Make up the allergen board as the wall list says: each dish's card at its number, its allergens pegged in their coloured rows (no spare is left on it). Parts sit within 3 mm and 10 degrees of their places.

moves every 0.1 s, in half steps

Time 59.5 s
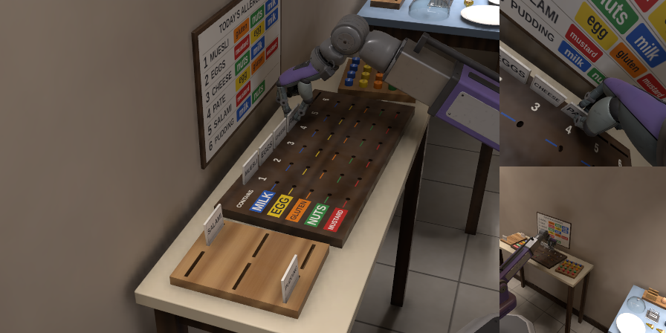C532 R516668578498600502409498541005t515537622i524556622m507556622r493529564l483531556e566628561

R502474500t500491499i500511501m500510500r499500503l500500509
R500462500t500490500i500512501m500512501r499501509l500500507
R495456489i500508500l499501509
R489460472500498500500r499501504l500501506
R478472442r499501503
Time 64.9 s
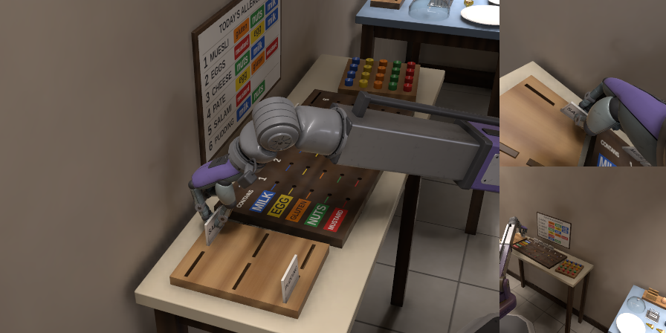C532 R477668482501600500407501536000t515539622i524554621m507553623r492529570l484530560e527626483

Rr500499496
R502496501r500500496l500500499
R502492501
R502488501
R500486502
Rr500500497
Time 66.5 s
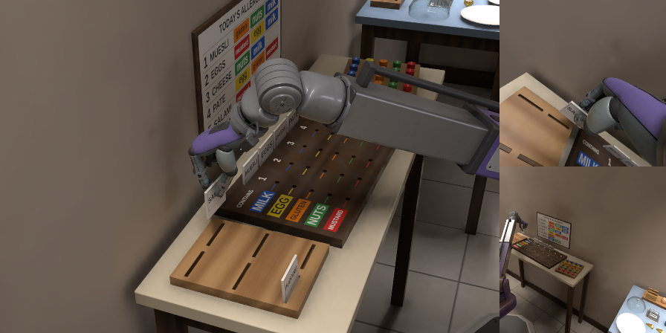C532 R478653484500600500407500536000t515539622i524554621m507553623r492528565l483530557e528613484

R537488584501500506500
R546494604501502506500
R551496617501502506500
R552498619501502506500
R552498621502500508500
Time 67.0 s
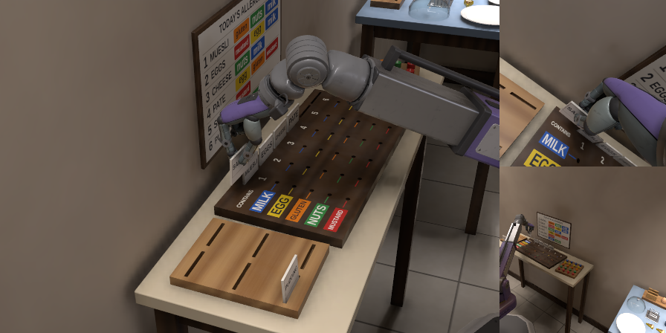C532 R489652510495600501407495537000t515539622i524554621m507553623r492528565l483530557e540614504

R554498621502500508500
R554498619502500508500
R554498619501502506500
R551498617501502506500
R552498621501502506500
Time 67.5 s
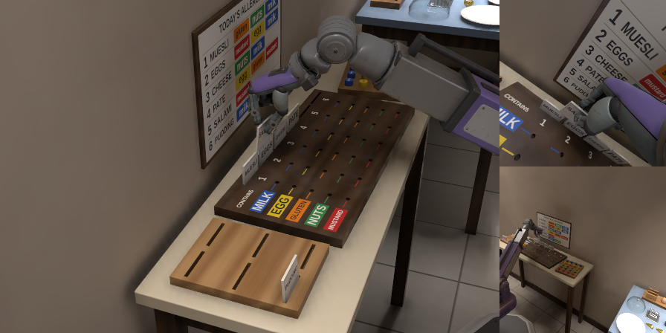C532 R501652538489599501408489537000t515539622i524554621m507553623r492528565l483530557e555616528

R552498619504502507500
R552498619504502507500
R554498619504500507500i499496499m498490495l500501500
R554498619501500506500
R554498619501502506500
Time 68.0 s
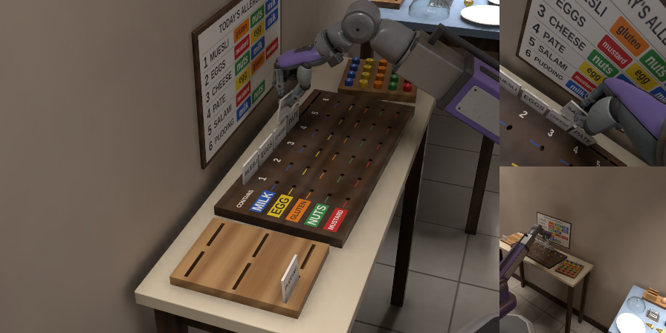C532 R513652567483599503409483537000t516539622i524554621m507552623r492528564l483531556e568619550

R552500619501502506500
R548500614502502508500
R546500604
R540502587503502505500
R531510567
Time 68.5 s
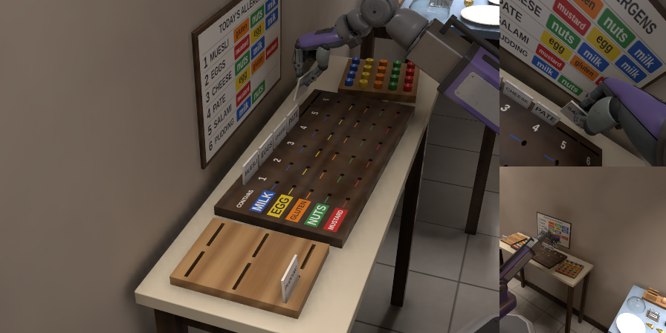C532 R523652591478598505410478538000t516539622i524554621m507552623r492528564l483531556e579621570

R518528541
R510544522500500502500
R504546507
R502540501
R502522500
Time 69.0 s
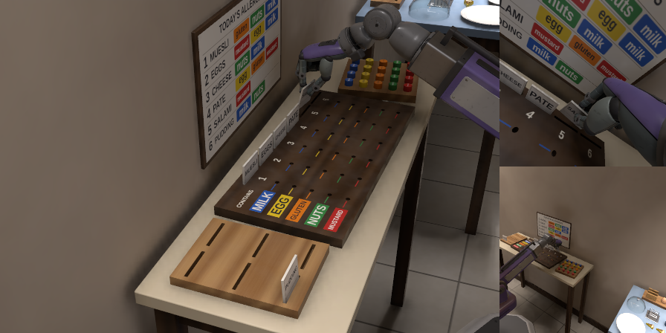C532 R525661595477597505410477538000t516539622i524554621m507552623r492528564l483531556e582629574

R502510500
hold
hold
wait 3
R502502500500490500500
R502506500499482502500
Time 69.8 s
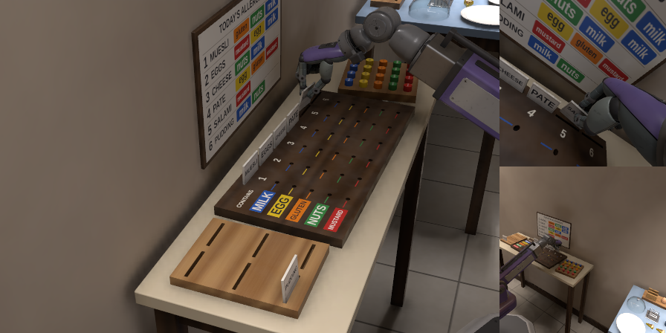C532 R525662595477597505410477537000t516539622i524554621m507552623r492528564l483531556e583630575

R502508501499484502500
R504506501
R506504499
R506502499
R506502499
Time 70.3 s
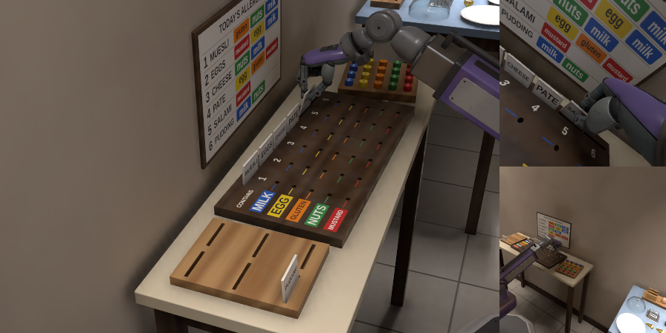C532 R526664595476597502407476530000t516539622i524554621m507552623r492528564l483531556e584632577

R506502501
R505502503500500498500
R503502503499500494500
R497504503497500488500
R492506502498500482500
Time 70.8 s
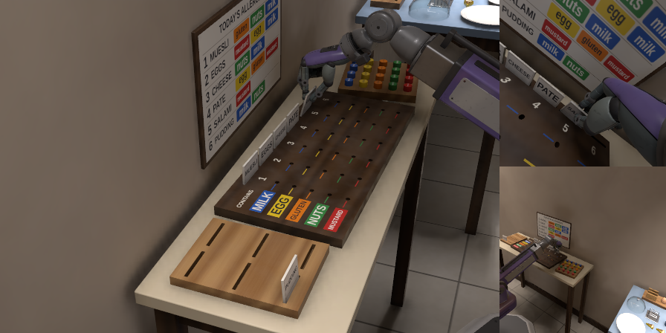C532 R526665595479598502407480530000t516539622i524554621m507552623r492528564l483531556e583632577

R486510501496498476500
R486512501496498474500
R488512503497500478500
R494508501497500486500
R498504500499500494500
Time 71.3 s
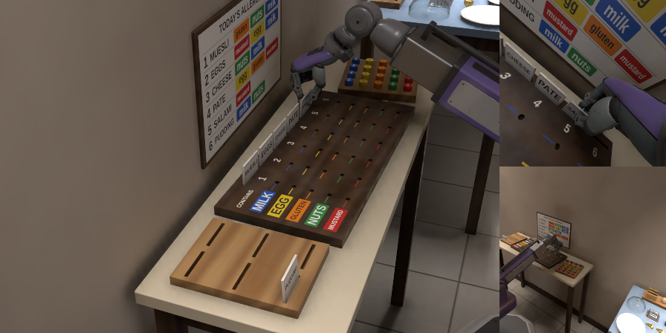C532 R524668595497600499405497530000t516539622i524554621m507552623r492528564l483531556e573628580

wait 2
Rt500511496i500497499m499493497
Rt500504499i500499500m499498499
Rt500499500i500501500m500501500r500500501
R500498502r500500501
Ri500501500r500500499
Rt500499499i500501500m500501499r500500499
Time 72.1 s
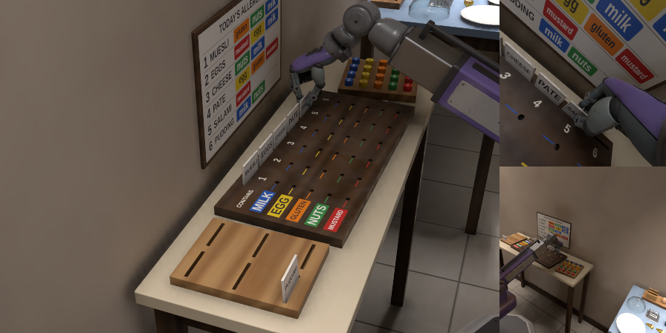C532 R524668596497600499405498530003t516537622i524555621m507554623r492528565l483531556e573628580

R502494500t500497500i500503501m500503500
R502488500t500493499i500507501m500509499r500500503l500499504
R502474500t500491500i500509501m500512500r500499505l500500504
R501462498t499490500i500511501m499512500r499502508l500500506
R499456488t499492500i500509500m499509500r499501506l499501509
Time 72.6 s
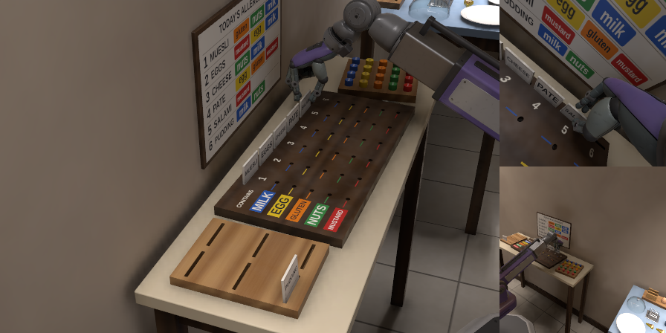C532 R524664595497600499405498530022t515528622i524565623m507565623r492528569l483531560e573625580

R498460474t500496500m499505500r499502507l500501509
R496472443t500499500r500502505l500501507
R494484415500502500500r500501503
R492494391r500501501
R490498381500502498500l500501502
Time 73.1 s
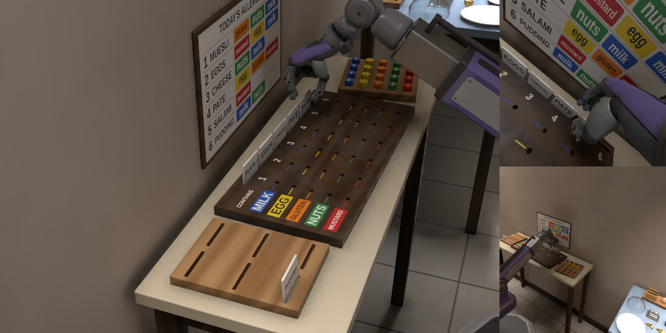C532 R522658580497600499405498531031t515524622i524571623m506570623r492531578l482532569e572621567

R489498377
R489498377
R490498375
R491498377500502500500
R488498375
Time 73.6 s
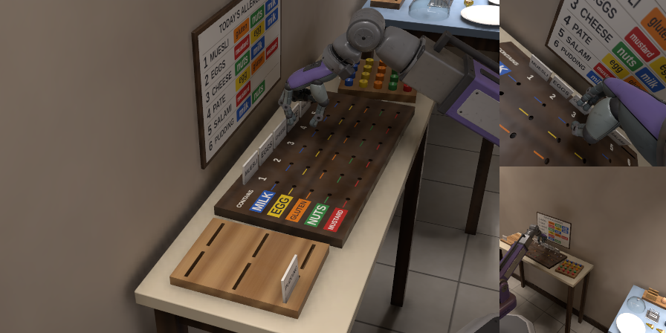C532 R520658551498600500405498532031t515524622i524571623m506570623r492531578l482532570e570621542

R489498377
R489498377
R491500377498502499500
R491500377
R489498379
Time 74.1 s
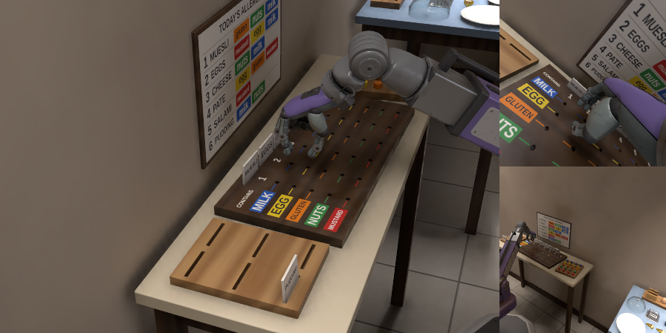C532 R517658521499600500406499533031t515524622i524571623m506570623r492531578l482532570e567620517

R489498379500500500500
R489498379
R491498379500502498500
R489498377
R489498377
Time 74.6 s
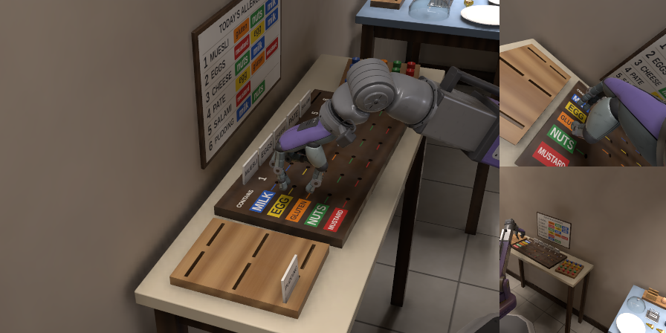C532 R514658491500600500406500535031t515524622i524571623m506570623r492531578l482532570e563619492

R489498377
R491498377498502500500
R491498379
R490498383
R490500393500500500500
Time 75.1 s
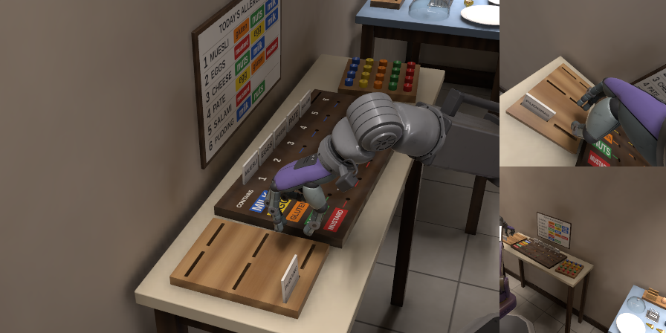C532 R512658465500600500407500536031t515524622i524571623m506570623r492531578l482532570e559618467

R492504409
R496508431
R498508459
R499508480
hold
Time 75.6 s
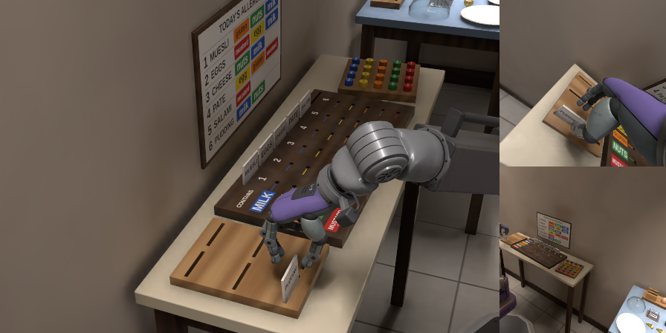C532 R510660447500600500407500536031t515524622i524571623m506570623r492531578l482532570e557620453

hold
R500498502
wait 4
R500504502500502498500t500503500i500498500m500497500
R498510500t500505500i500497500m500495500
R496518501i500497500
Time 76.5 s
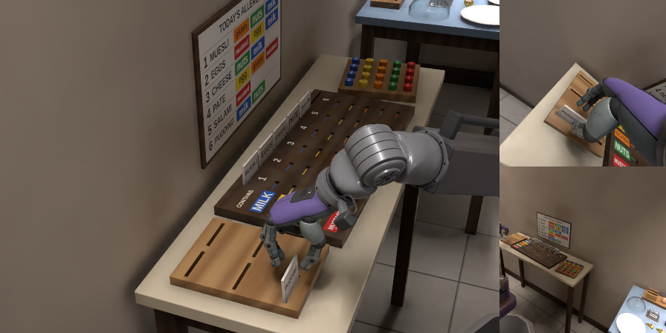C532 R510661447501600500407501536027t515527622i524569623m506568623r492531578l482532570e556620453

R496524501t500504500i500497500m500495500
R499528502t500504500i500496500m500495500
R500526502t500504500m500495500
R502518501t500504500i500496500m500495500
R502508501t500504500i500496500m500495500
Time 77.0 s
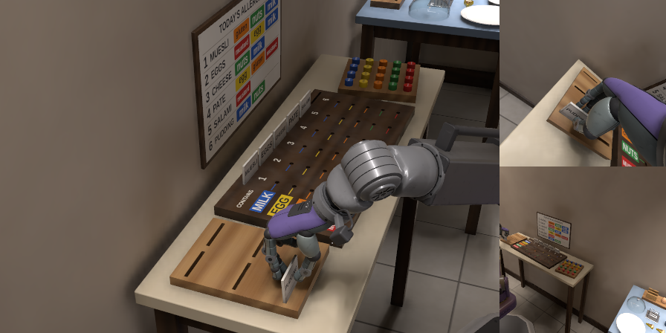C532 R509667447501600500407501536014t515533622i524564623m506560623r492531578l482532570e556626453

R502502500t500504500i500496499m500495500
Rt500504500i500496499m500495500
Rt500504500m500495500
Rt500504500i499500500m500495500
Rt500499500i500501500m500499500
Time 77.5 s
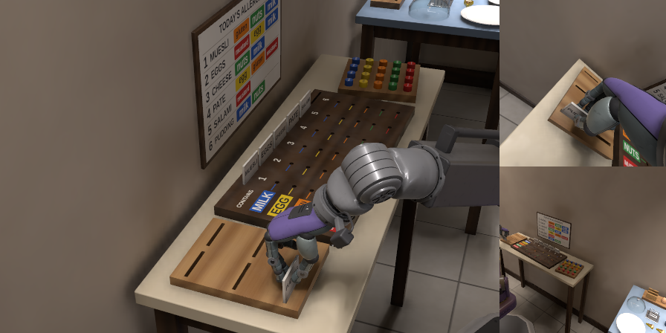C532 R509668446501600500407501536004t515537622i524559622m506554623r492531578l482532570e556626453

Rm500501500
hold
hold
Rt500506498i499503500m500496498
Rt501511496i499500500m499493497r500499496l501499497
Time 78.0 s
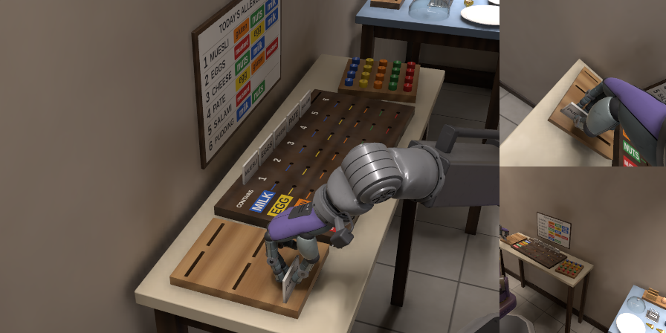C532 R509668446501600500407501536006t515537622i524561622m506554623r492531578l482532570e556626453

Rt500501500i500502501m500499500r500500499l500500501
Rt500499501i500500501
Ri500499500r500500501
Ri500496499
hold
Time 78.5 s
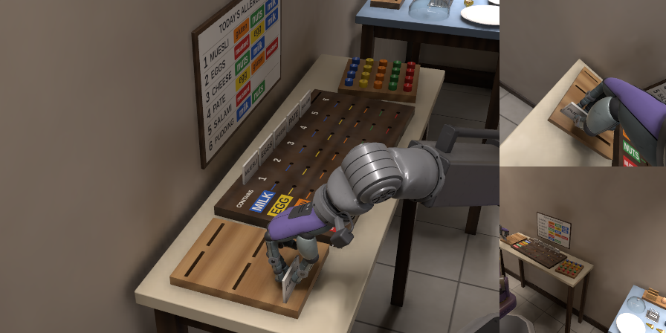C532 R509668446501600500407501536005t515537622i523560622m506554623r492531578l482532571e556626453

Ri500499500
R500496502
R500494502
R500490502i500498499
R502488501i500496499
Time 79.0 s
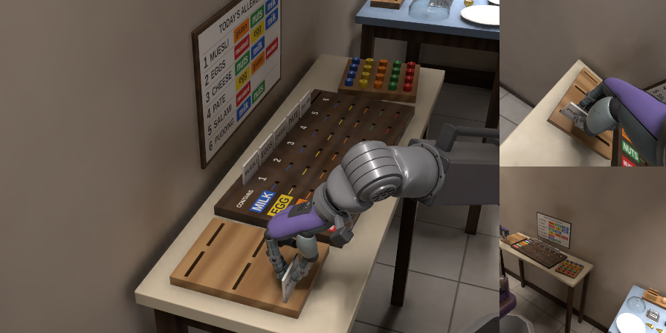C532 R509667447501600500407501536004t515537623i523558622m506554623r492531578l482532571e556626453

R502490501i500498500
Ri500502500
hold
R500498502i500498499
Ri500496499
R500496502i500497499
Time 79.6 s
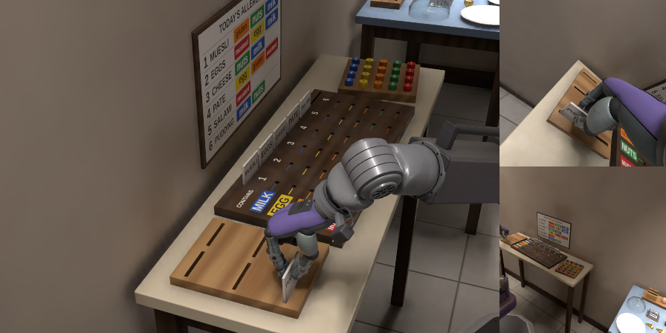C532 R509666447501600500407501536004t515537623i523557622m506554623r492531578l482532571e556625453

R500490502i500503501
R501476506i500502500
R503458514i500503501
R506444534500500502500
R511436561501500504500
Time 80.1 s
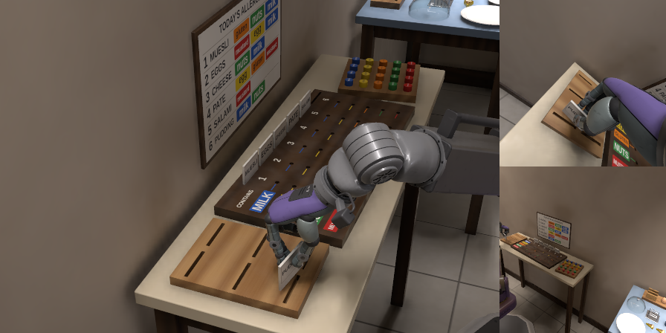C532 R509661448501600500407501536004t515537623i523558622m506554623r492531578l482532571e556619455

R515444589499500504500i500499500
R517462611499502504500i500496499
R519480619501502506500
R520492623501500506500i500496499
R520496623501500506500i500497499
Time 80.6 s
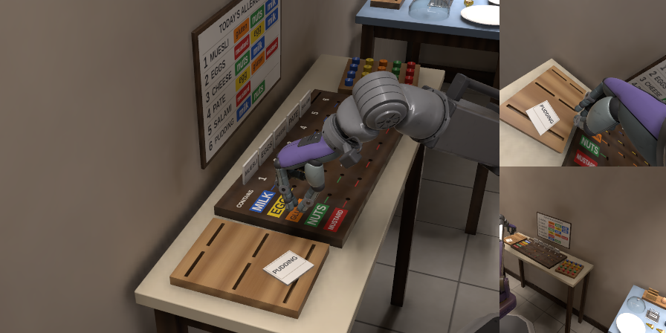C532 R513652473496600500407497537002t515537622i523555621m506554623r492531578l482532571e562614476

R520498623501500506500i500497499
R519500621501502506500t500506498i499500500m500497499l501500500
R519500621501502506500t501511496i499499500m499494498r500499496l501500497
R519498621501502506500t501515494i499497499m499492496l502499496
R520498623501500506500r500499496
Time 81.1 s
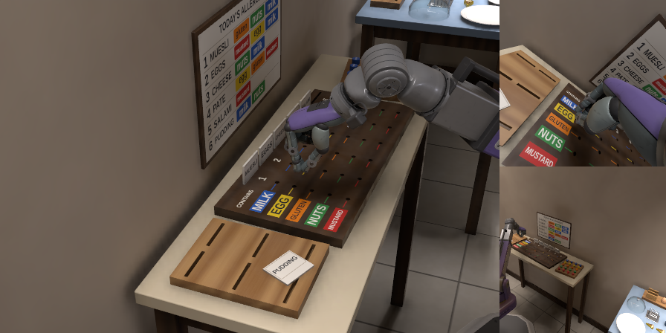C532 R517652502492600500408492537000t516543620i523553621m506550622r492531576l482532568e569617501

R522500622501500506500t500502500i501500500m500499500r500499496l502499496
R520500623t499500500r500499496l501499496
R519498621501502506500t500501500r500499496
R519498621501502506500m500498499r500499496l500500498
R522498622501502506500i499499500r500500497l500501500
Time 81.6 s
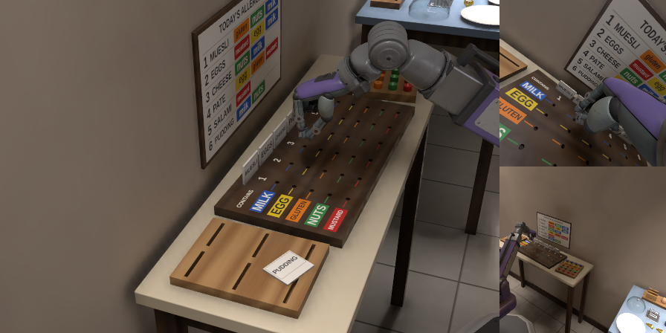C532 R521652531487599500408488537000t516543621i524554621m506551623r492529571l483530563e576619524

R521498620501500506500
R520498623501500506500
R520500623501502506500
R519500621501502506500
R521500620501502506500
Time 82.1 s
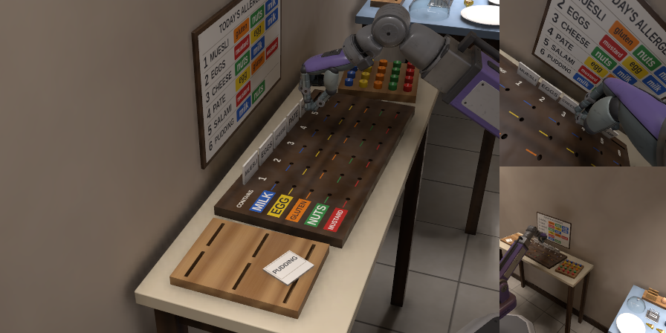C532 R525652560483598501409484538000t516542621i523554621m506550622r492529570l483531562e581620547

R519498621501502506500l501500501
R519498621501502506500
R519498621501500506500
R521500620501500506500
R521500618r499500499
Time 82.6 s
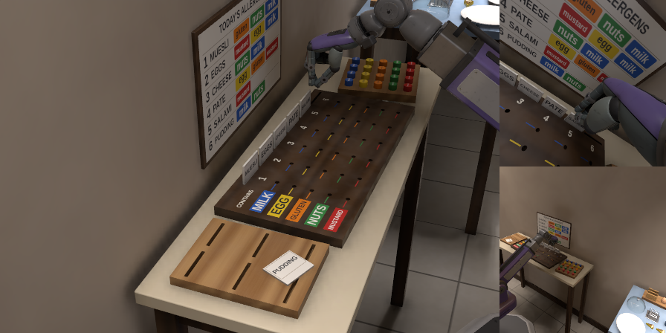C532 R530652589478598501410479538000t516542621i523554621m506550622r492529570l483531562e586621571

R520500615501502506500
R516500599
R513506579501502504500r500500499
R509518553
R505536530
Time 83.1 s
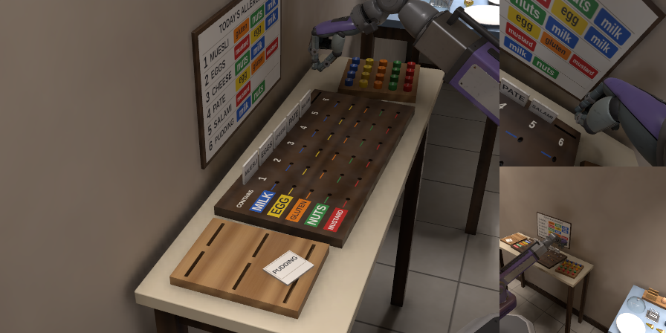C532 R533653610475597501411477538000t516542621i523554621m506550622r492529570l483531562e589623589

R503546512502500501500
R503546503
R502532501
R502518501
hold
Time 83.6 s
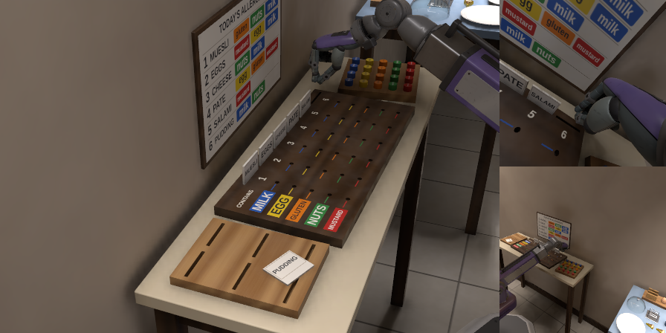C532 R533662612474597502411476538000t516542621i523554621m506550622r492529570l483531562e590631589

hold
hold
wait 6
R500500500e498500499
hold
Re500498500
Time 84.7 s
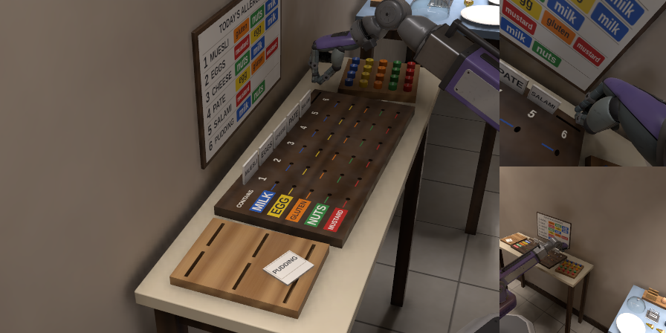C532 R533662612475597502411476538000t516542621i523554621m506550622r492529570l483531562e590631589

R502500500
Re502496500
Re500498498
Re501494498
Re500498500
